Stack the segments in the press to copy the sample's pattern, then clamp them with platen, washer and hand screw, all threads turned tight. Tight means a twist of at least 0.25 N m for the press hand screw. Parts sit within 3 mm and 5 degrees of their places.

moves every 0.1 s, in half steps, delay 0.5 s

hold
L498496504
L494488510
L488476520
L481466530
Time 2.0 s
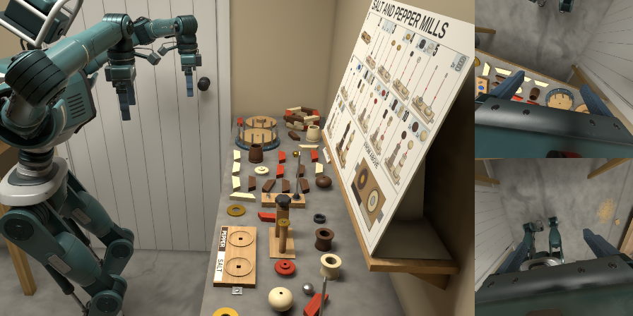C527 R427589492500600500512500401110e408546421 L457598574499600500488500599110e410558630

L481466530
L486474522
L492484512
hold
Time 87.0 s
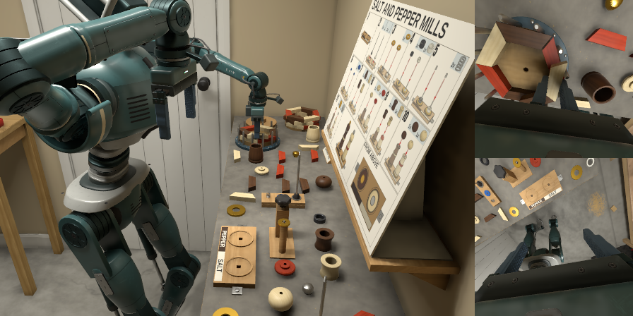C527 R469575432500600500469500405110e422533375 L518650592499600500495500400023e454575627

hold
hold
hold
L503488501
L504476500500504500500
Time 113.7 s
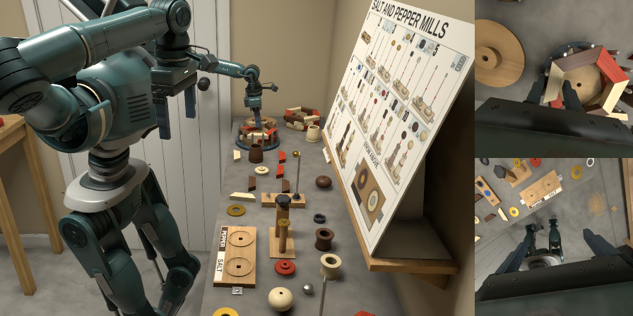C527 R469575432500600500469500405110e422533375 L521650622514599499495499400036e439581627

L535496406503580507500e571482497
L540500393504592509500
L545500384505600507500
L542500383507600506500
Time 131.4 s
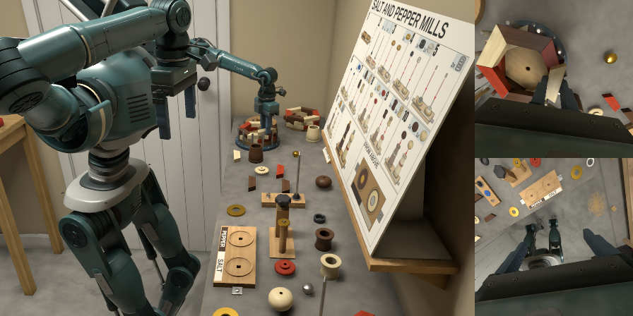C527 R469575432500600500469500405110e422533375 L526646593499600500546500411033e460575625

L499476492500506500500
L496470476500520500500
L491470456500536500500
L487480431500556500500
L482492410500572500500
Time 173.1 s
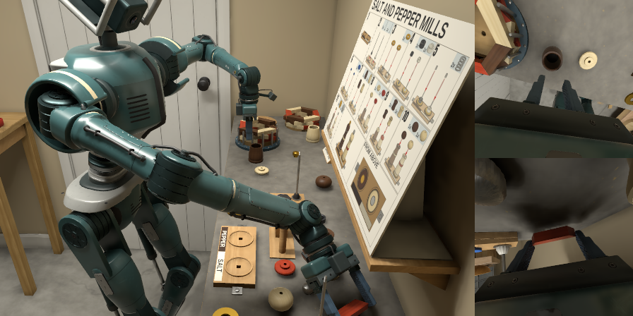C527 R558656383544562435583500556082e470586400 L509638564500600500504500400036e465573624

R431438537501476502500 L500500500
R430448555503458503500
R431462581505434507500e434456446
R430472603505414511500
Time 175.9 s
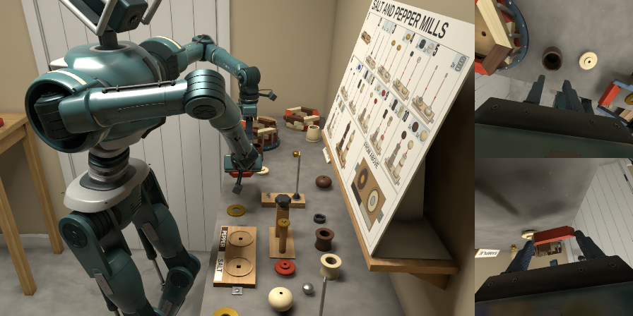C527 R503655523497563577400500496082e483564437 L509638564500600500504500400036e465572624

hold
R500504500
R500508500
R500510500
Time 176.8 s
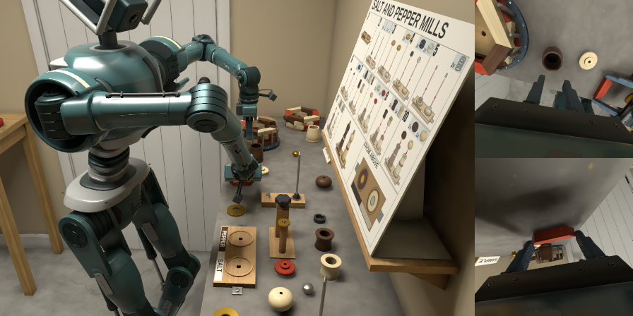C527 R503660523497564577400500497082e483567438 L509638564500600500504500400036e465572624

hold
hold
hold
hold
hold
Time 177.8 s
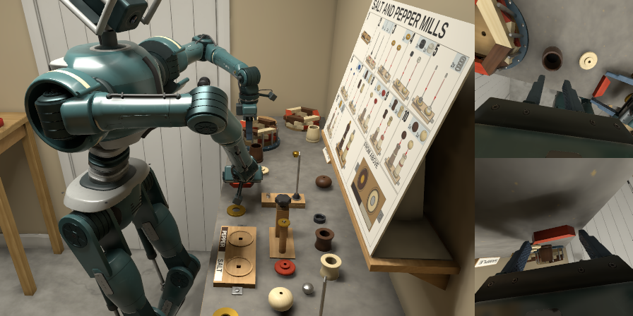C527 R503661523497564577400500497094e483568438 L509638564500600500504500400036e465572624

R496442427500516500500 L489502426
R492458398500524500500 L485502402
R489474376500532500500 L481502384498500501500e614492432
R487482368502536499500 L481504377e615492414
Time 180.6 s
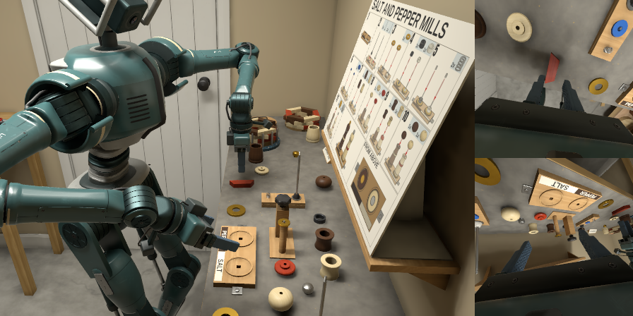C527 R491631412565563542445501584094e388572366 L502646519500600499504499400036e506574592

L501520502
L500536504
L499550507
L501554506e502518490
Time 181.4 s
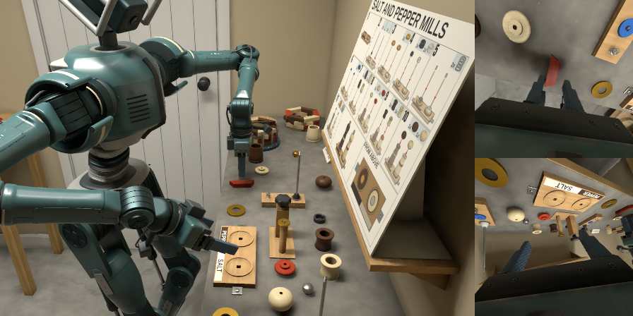C527 R491630410566563541447501585094e386573366 L502652519500600500504500400036e506576592

L500504500
hold
hold
L500498500500500500464
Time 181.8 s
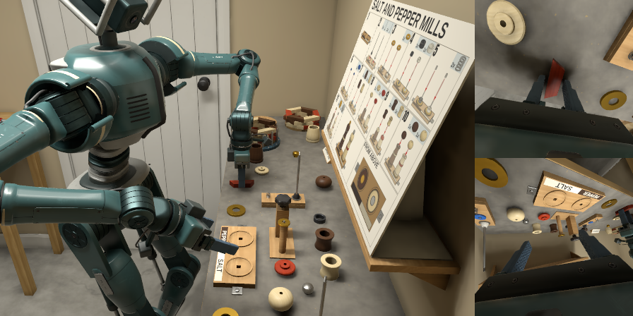C527 R491631410566563541447501585094e386573366 L502661520500600500504500400036e507580591

hold
L500500500
hold
hold
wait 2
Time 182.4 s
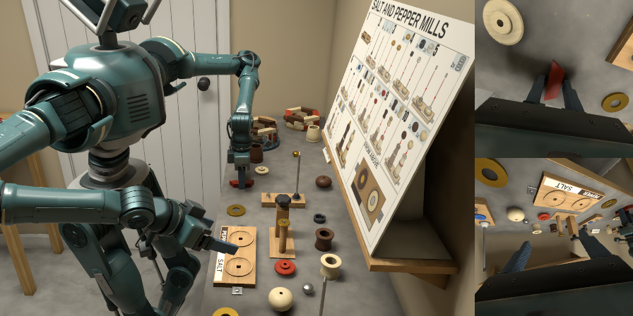C527 R491630410566563541447501585094e386573366 L503662520500600500504500400030e507580590

hold
L500488500
L500472500
L502446499
L501426502
L505418511500506500500
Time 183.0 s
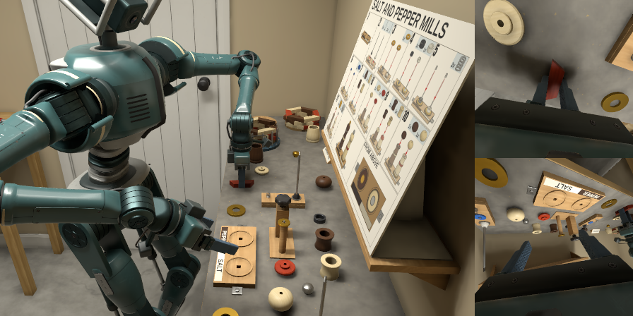C527 R491630410566563541447501585094e386573366 L503662520500600500504500400023e507580590

L509424525501514502500
L519448548503526501500
L527474571502538499500
L536492596500552500500
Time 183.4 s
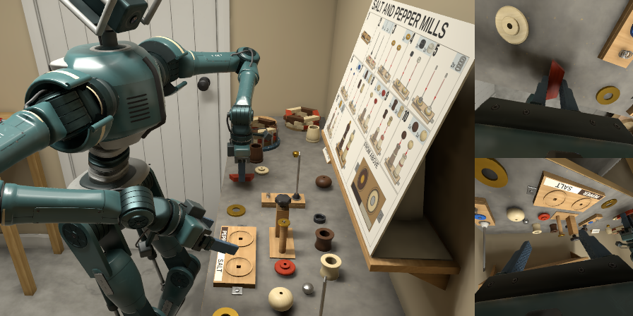C527 R491630410566563541447501585094e386573366 L503652520500600499504499400023e506576593

L542498615500562500500
L546500624502568499500
L548500623501570497500
L549502625502572499500
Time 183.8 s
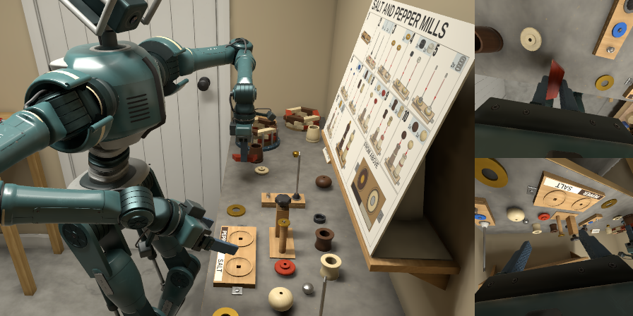C527 R491631410566563541447501585094e386573366 L506640529500600500485500401023e498571603

L546502624502570499500
L546500624502570499500
L547500626502570499500
L545500620502568499500
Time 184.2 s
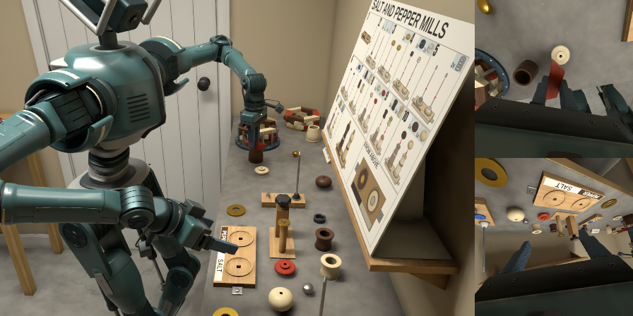C527 R491630411566563541447501585094e386573366 L514640552500600500447500415023e482571616

L541502613502564499500e480506504
L536502596502556499500e489506500
L529502575502544499500e497502499
L520502550502530499500e503498497
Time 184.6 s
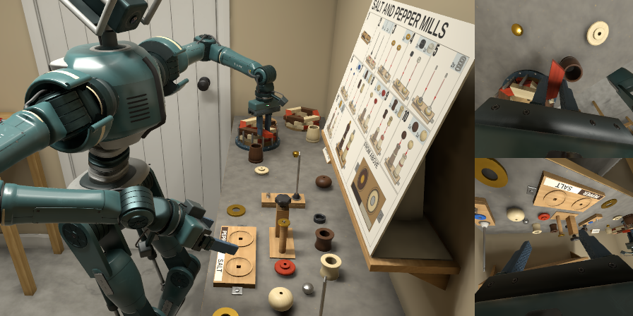C527 R491630410566563541447501585094e386573366 L524640578500600499412499452023e467572623

L511506530502518499500e503500497
L506504513502510499500e502502499
hold
hold
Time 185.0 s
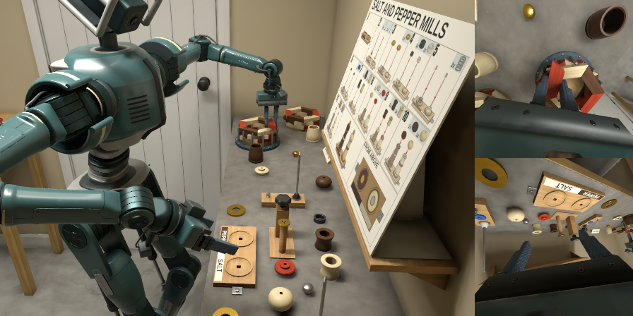C527 R491630411566563541447501585094e386574366 L532640600500600499400500493023e462573625

hold
hold
hold
hold
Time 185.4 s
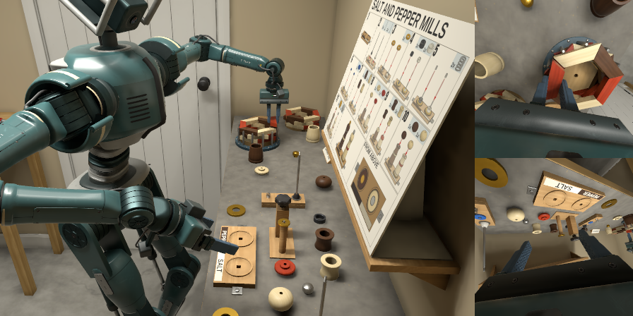C527 R491631410566563541447501585094e386573366 L534641606500600500400500505023e462573625

L501502502504500500500
L501504502511500500500
L499508503513500501500
L499510503511500500500
L499510498
L500506496
L500504496498500501500
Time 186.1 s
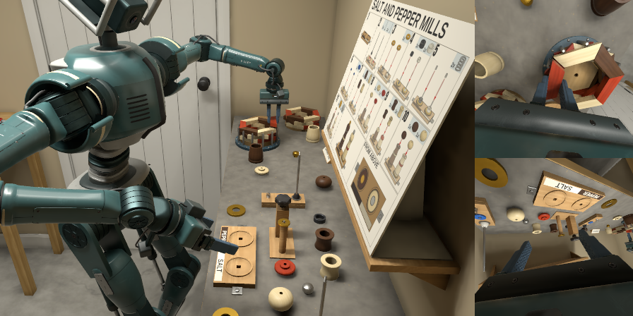C527 R491630410566563541447501585094e386573366 L535641606500600503400500505023e463573625

L500506500494500501500
L501510502489500500500
L501512502487498501500
L501512502489498500500
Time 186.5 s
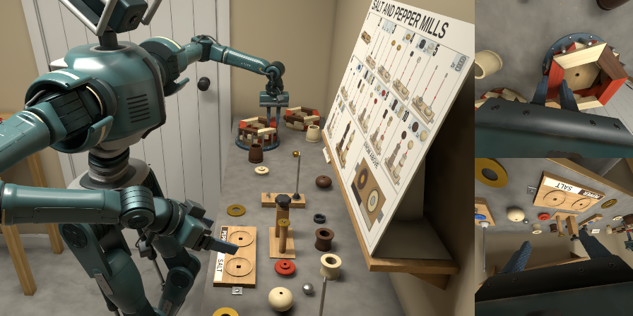C527 R491630410566563541447501585094e386573366 L534643606500600509400500505023e464573624

L500510500494500501500
L498506501
L500502500498500501500
hold
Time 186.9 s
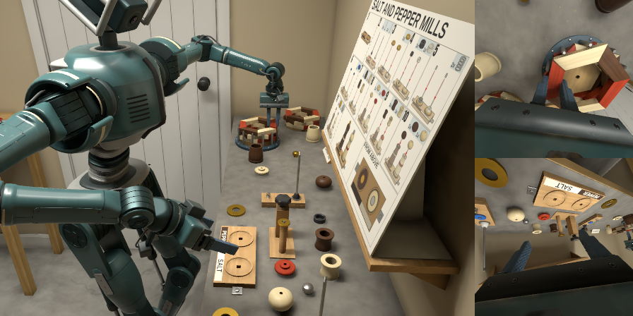C527 R491630410566563541447501585094e386573366 L535645606500600502400499504023e464573624

hold
hold
L500500500500500500513
hold
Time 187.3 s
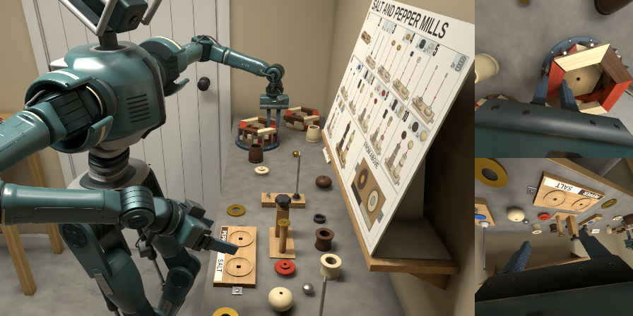C527 R491630410566563541447501585094e386573366 L534646606499600499400499504023e464573624

hold
hold
hold
hold
L499490503
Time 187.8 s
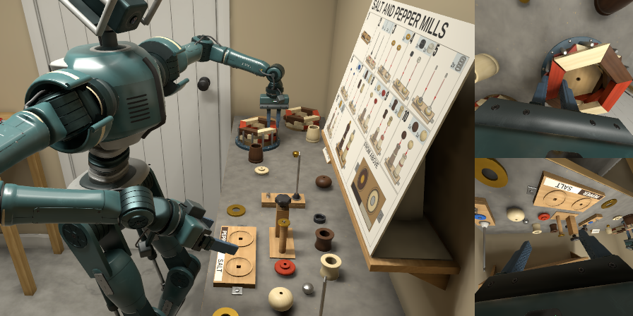C527 R491630410566563541447501585094e386573366 L535646606499600499400499504028e464573624

L498478510500502500520
L494470531500504500500
L491470559500506500500
L485480590502508499500
L480492614502510499500
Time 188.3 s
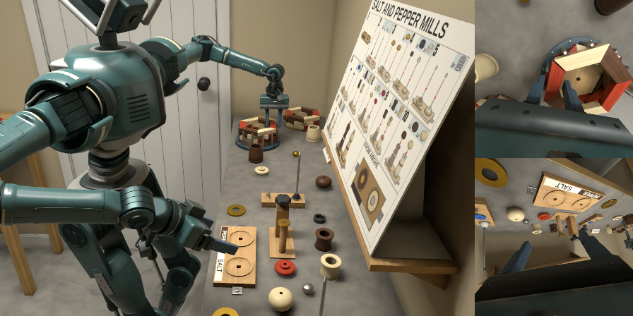C527 R491630410566563541447501585094e386573366 L534646606499600499400499504036e464573624

L476500624500512500500e476508504
L476502629500512500500e485510500
L476506620503512501500
L480514603503512501500
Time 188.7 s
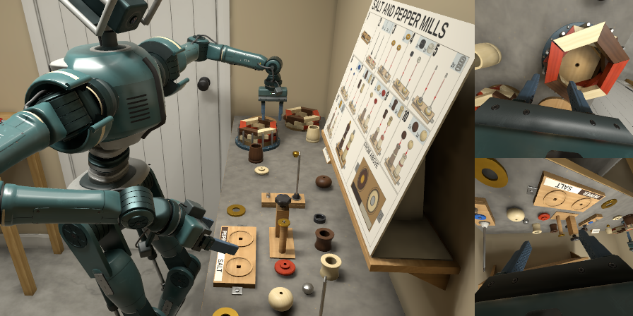C527 R491630410566563541447501585094e386573366 L533640618500600499400500509056e459573626

L484534577503508501500
L492548547502504499500
L497548523
L500534509
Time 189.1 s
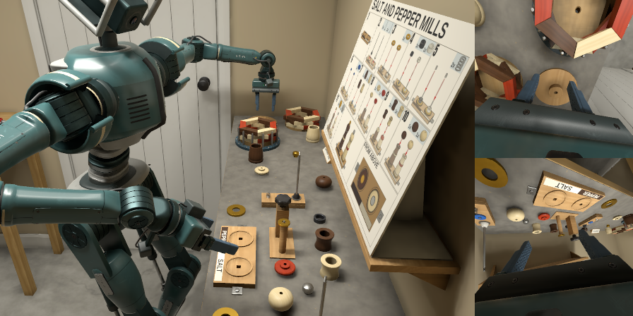C527 R491630411566563541447501585094e386573366 L528640641500600498401500516056e455574626

L500518500
hold
L500500500
hold
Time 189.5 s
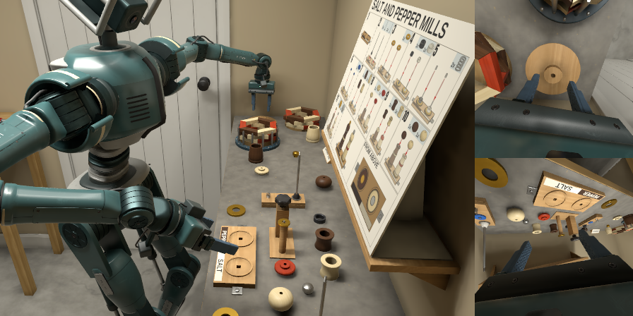C527 R491631410566563541447501585094e386573366 L526648655500600499402500521056e459574626

hold
hold
hold
hold
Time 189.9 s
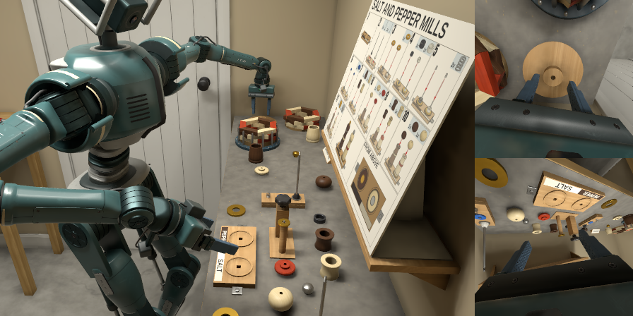C527 R491630410566563541447501585094e386573366 L526651656500600499402500521056e461574625

hold
L502506499
L504514498
L504528498500502500500
L500536500
L500530500
L500520500
L502510499
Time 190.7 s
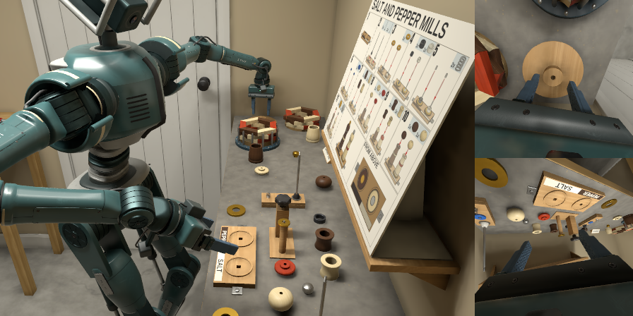C527 R491630410566563541447501585094e386573366 L526652656500600499402500521056e461574625

hold
L498500501
hold
L500500500500500500460
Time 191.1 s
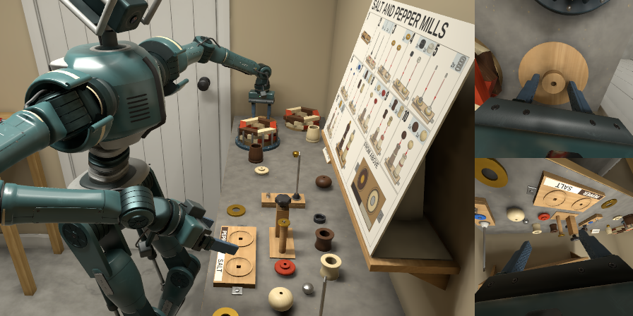C527 R491630410566563541447501585094e386573366 L526659656500600499402500522056e465574624

L500500500500500500460
L500500500500500500460
L500500500500500500460
L500500500500500500490
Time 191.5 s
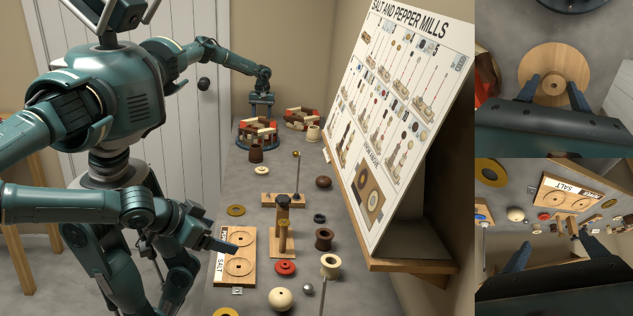C527 R491630410566563541447501585094e386573366 L526659656500600500402500522056e465574624

L500500500500500500490
L500500500500500500490
hold
hold
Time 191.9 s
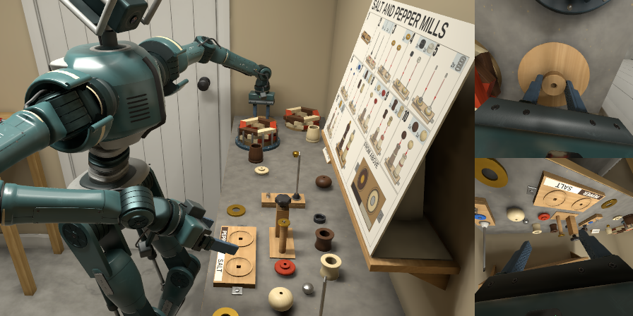C527 R491630410566563541447501585094e386573366 L526659656500600499402500522043e465574624

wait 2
L500488500
L500474500
L502452499
L502430499
L502408499
L500398496e469504505
L497410479e472506506
L495430459500498500500e469508505
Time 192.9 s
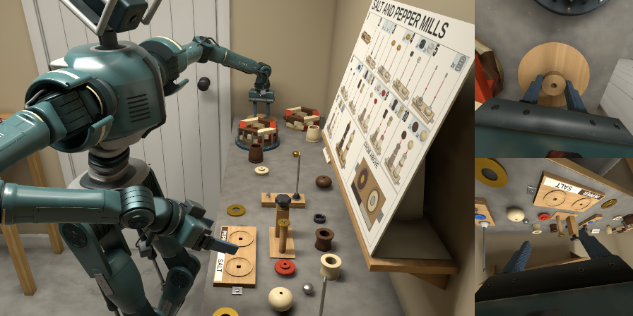C527 R491630411566563541447501585094e386573366 L526656656500600499402500522043e463574624

L492462427
L489482400
L485494382498502501500
L484498374e470506502
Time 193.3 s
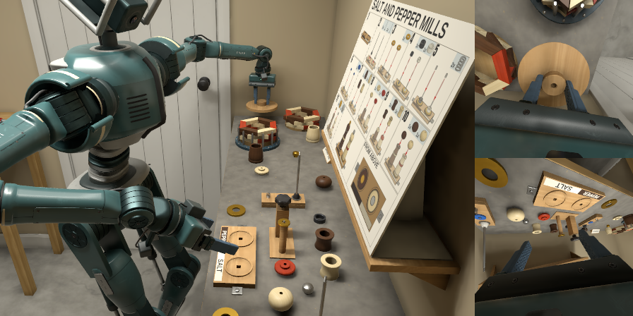C527 R491631410566563541447501585094e386573366 L526636655500600500402500522043e457573626

L484502374e483508501
L484506380e496506500
L486520404
L491532430
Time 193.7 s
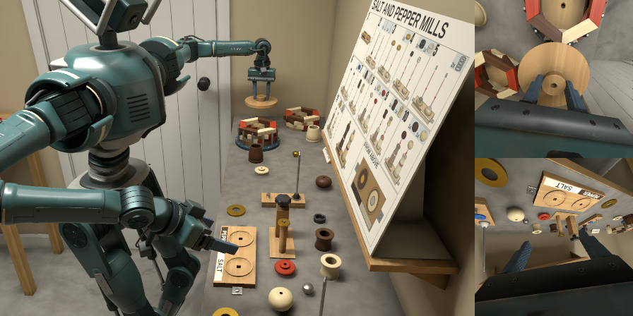C527 R491630411566563541447501585094e386573366 L524629638500600501402500521043e450575627

L494536461
L497528484497502499500
L498516496
R500500500
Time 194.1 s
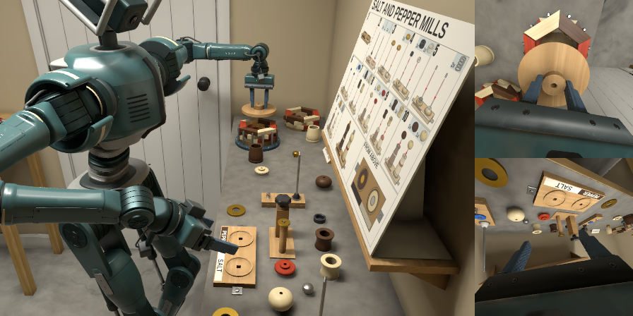C527 R491630410566563541447501585094e386573366 L520629613500600501402500522043e446576627

L500500500
hold
hold
hold
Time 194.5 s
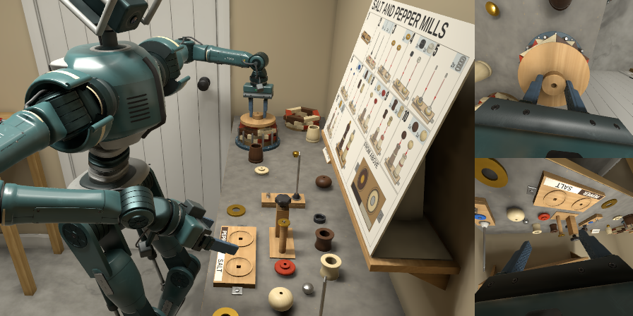C527 R491630410566563541447501585094e386573366 L519636606500600500403500522043e447575627

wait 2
L502506499
L503514501
L501516502
L500512500
hold
L500502500
hold
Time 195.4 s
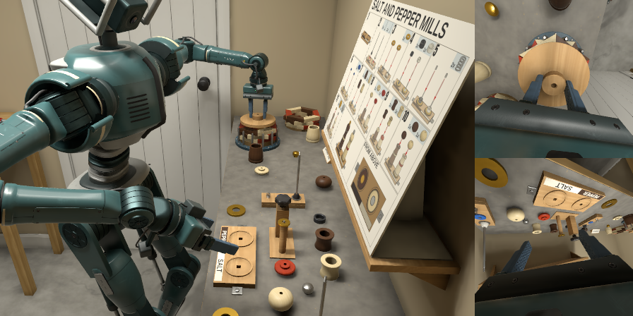C527 R491631410566563541447501585094e386573366 L519637606500600500403500522043e447575627

hold
L500500500500500500511
hold
hold
